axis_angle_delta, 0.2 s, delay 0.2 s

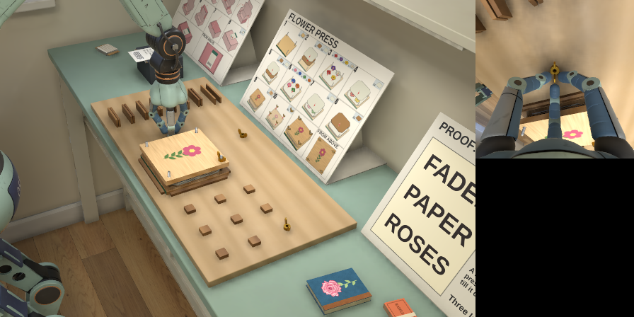R 456 86 836, 0 0 -100, 75 -66 0, 14, tips 0 -15 147, 13 8 147, -13 8 147. Base. Camera 161 -1090 1632, 31 75 -59, 93 -36 3

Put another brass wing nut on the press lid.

position: 0.0 0.0 0.0; gripper: 0.0; thumb: 0.0 1.0 0.0; index: -0.8 -0.5 0.0; middle: 0.8 -0.5 0.0
base: 0.0 0.0 0.0
